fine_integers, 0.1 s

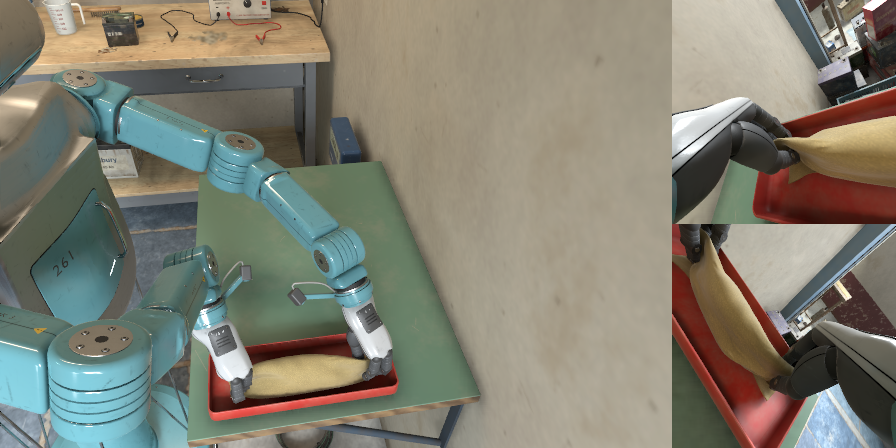R 417 -113 26, 0 0 -100, 59 -81 0, 1, tips 14 35 124, 20 51 125, 4 52 126. L 627 -52 27, 0 0 -100, -72 69 0, 1, tips 17 -37 124, 22 -56 126, 4 -50 124. Base. Camera 603 -527 788, -6 74 -67, 99 11 3
41662,-11320,2647,-29848,-9754,21,112,1370,3546,12449,1991,5107,12547,449,5210,12571,62701,-5162,2721,12326,-28887,76,115,1698,-3690,12441,2239,-5636,12610,403,-4974,12379,0,0,0

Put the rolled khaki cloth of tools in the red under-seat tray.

41662,-11322,2547,-29847,-9757,30,0,1669,5446,11749,1991,3907,12047,449,4610,12271,62729,-5174,2659,12320,-28895,78,0,1698,-5490,11741,2039,-4336,12110,403,-4774,12279,-11,9,1
